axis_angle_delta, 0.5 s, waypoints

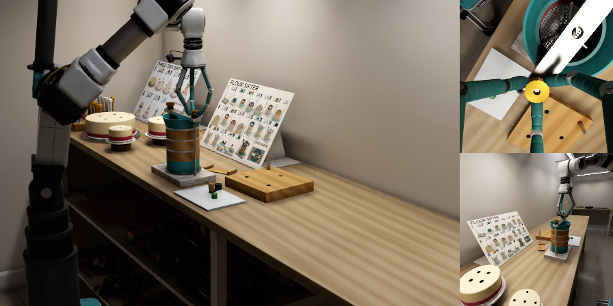R 479 80 243, 0 0 -100, 93 38 0, 23, tips 0 -17 198, 16 8 199, -16 10 199. Base. Camera 4 -1943 674, 27 93 -26, 96 -28 0

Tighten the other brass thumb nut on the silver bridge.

position: 0.0 -0.1 0.0; rotation: -0.02 0.01 -1.00 0.4; gripper: 3.2; thumb: 0.0 -0.4 0.0; index: 0.4 0.2 0.0; middle: -0.4 0.2 0.0
base: 0.0 0.0 0.0
